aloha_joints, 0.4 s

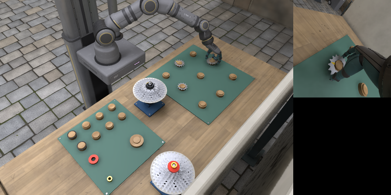R joints -63 55 -15 67 -27 36 68, 468 443 25, 1 0 -100, 99 13 1, 44, tips 13 0 105, 13 75 105, 5 37 58. Torso joints 503. Base. Camera 915 -550 892, -45 46 -77, 70 71 1
[-1.098, 0.962, -0.265, 1.171, -0.467, 0.630, 1.191, 0.54, 0.013, 0.000, 0.105, 0.013, 0.075, 0.105, 0.005, 0.037, 0.058, 0.503, 0.000, 0.000, 0.000]

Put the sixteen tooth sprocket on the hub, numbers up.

[-1.084, 0.831, -0.252, 1.274, -0.472, 0.622, 1.122, 0.47, 0.013, 0.002, 0.105, 0.013, 0.070, 0.105, 0.005, 0.037, 0.060, 0.503, 0.000, 0.000, 0.000]
